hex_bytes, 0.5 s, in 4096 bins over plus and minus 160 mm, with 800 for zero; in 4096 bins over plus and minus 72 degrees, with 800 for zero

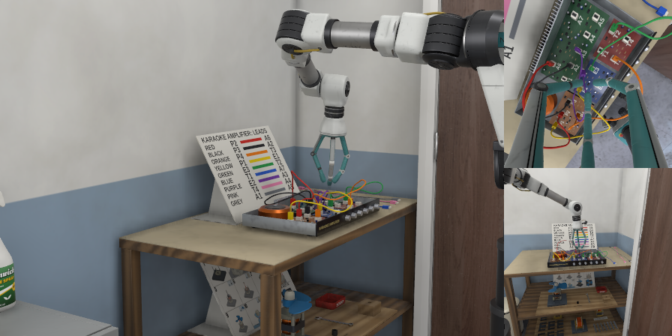R 239 377 2282, -4 99 15, 83 12 -54, 23, tips 0 -18 200, 16 9 200, -16 9 200. Base. Camera 1345, 0 15 99, 100 0 0

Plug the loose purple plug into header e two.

7AE7AF9258258A8417DDF800800800800800800800800800800800800
